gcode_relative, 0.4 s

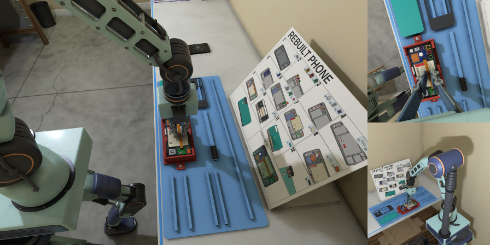R 383 137 44, 0 12 -99, 100 0 0, 13. Camera 369 -263 578, 4 63 -78, 99 -11 -3

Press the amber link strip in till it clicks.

G91 G1 X-0.2 Y1.5 Z4.3 A-6.0 B-0.1 C-0.2 S13.0
